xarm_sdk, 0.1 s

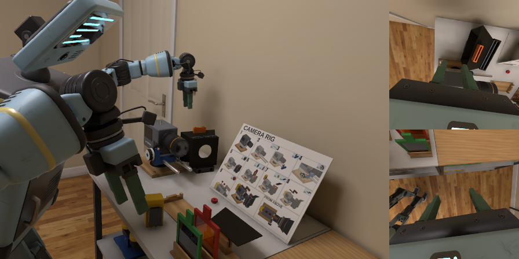R 387 -329 1170, 34 0 -94, 62 -75 22, 70. L 469 639 1138, 8 3 -100, 46 -89 1, 35. Base. Camera 488 -856 1474, 1 96 -29, 100 1 6
right.set_servo_cartesian([386.9, -329.3, 1169.6, 166.6, -14.6, 42.7])
right.set_gripper_position(538)
left.set_servo_cartesian([468.8, 639.1, 1138.2, 179.4, -4.6, 27.3])
left.set_gripper_position(272)
base.move(0.0, 0.0, 0.0)

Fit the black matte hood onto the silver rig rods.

right.set_servo_cartesian([386.5, -328.4, 1169.9, 166.6, -14.6, 42.7])
left.set_servo_cartesian([468.3, 640.0, 1137.8, 179.3, -4.6, 27.3])
base.move(9.5, -20.2, -1.6)
